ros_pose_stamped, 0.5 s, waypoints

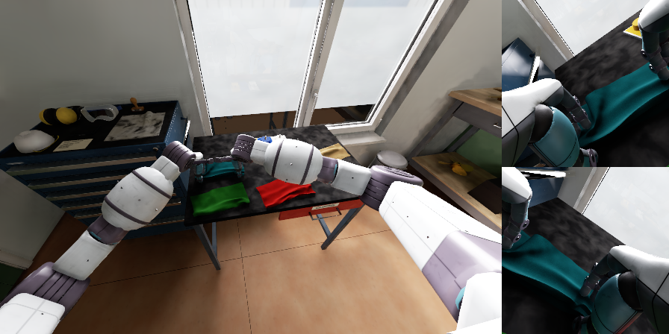R 781 -52 828, 0 0 -100, 100 1 0, 36, tips 21 29 153, 30 86 154, 6 86 155. L 780 131 827, 0 1 -100, -100 0 0, 36, tips 21 -30 153, 30 -87 155, 6 -86 155. Base. Head -10 45. Camera 204 -14 1426, 70 -12 -71, -17 -99 0
right_pose: {position: {x: 0.7812, y: -0.0518, z: 0.8282}, orientation: {x: 0.705, y: 0.709, z: 0.001, w: 0.000}}
right_gripper: {position: 0.0359}
right_thumb: {thumb_x: 0.0215, thumb_y: 0.0295, thumb_z: 0.1532}
right_index: {index_x: 0.0298, index_y: 0.0858, index_z: 0.1544}
right_middle: {middle_x: 0.0059, middle_y: 0.0858, middle_z: 0.1545}
left_pose: {position: {x: 0.7802, y: 0.1314, z: 0.8267}, orientation: {x: -0.707, y: 0.707, z: 0.003, w: 0.001}}
left_gripper: {position: 0.0358}
left_thumb: {thumb_x: 0.0213, thumb_y: -0.0301, thumb_z: 0.1528}
left_index: {index_x: 0.0298, index_y: -0.0865, index_z: 0.1551}
left_middle: {middle_x: 0.0059, middle_y: -0.0861, middle_z: 0.1545}
base: {forward: 0.0000, left: 0.0000, turn_left: 0.000}
head: {pan: -0.173, tilt: 0.787}

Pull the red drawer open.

right_pose: {position: {x: 0.7477, y: -0.0513, z: 0.8402}, orientation: {x: 0.705, y: 0.709, z: 0.001, w: 0.000}}
right_gripper: {position: 0.0398}
right_thumb: {thumb_x: 0.0215, thumb_y: 0.0280, thumb_z: 0.1532}
right_index: {index_x: 0.0298, index_y: 0.0878, index_z: 0.1544}
right_middle: {middle_x: 0.0059, middle_y: 0.0878, middle_z: 0.1545}
left_pose: {position: {x: 0.7423, y: 0.1317, z: 0.8387}, orientation: {x: -0.707, y: 0.707, z: 0.003, w: 0.001}}
left_gripper: {position: 0.0398}
left_thumb: {thumb_x: 0.0213, thumb_y: -0.0281, thumb_z: 0.1538}
left_index: {index_x: 0.0298, index_y: -0.0880, index_z: 0.1551}
left_middle: {middle_x: 0.0059, middle_y: -0.0881, middle_z: 0.1545}
base: {forward: 0.0001, left: -0.0001, turn_left: 0.000}
head: {pan: -0.171, tilt: 0.785}
